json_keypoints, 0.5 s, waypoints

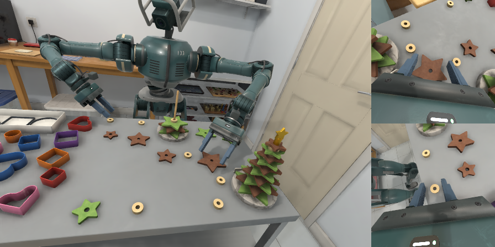R 346 -247 846, 11 70 -70, 99 -15 0, 40. L 609 130 843, 46 -54 -70, -76 -65 0, 73. Base. Camera 1021 -86 1205, -84 22 -50, 17 98 15
{"right": {"points": [333.0, -330.8, 931.0, 316.7, -242.1, 846.4, 376.0, -251.3, 846.6]}, "left": {"points": [553.7, 194.7, 927.4, 573.6, 99.2, 843.4, 644.5, 159.8, 843.2]}, "base": [0.0, 0.0, 0.000]}

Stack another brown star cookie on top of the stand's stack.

{"right": {"points": [333.3, -330.7, 930.7, 317.0, -242.0, 846.1, 376.3, -251.3, 846.2]}, "left": {"points": [552.5, 194.9, 900.7, 575.4, 101.1, 817.0, 641.7, 158.7, 816.7]}}
